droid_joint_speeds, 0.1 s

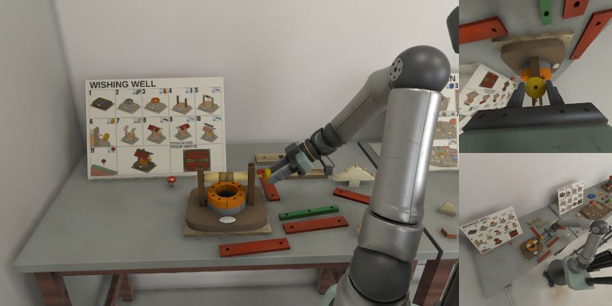R joints 92 19 32 124 55 56 51, 372 -279 1035, 70 38 -60, -48 88 0, 43. Torso joints 519. Camera 71 585 1611, 40 -78 -48, -89 -45 -1

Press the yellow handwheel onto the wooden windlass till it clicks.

[-0.05, 0.00, 0.02, 0.00, 0.04, -0.05, 0.03, 0.72, 0.000]
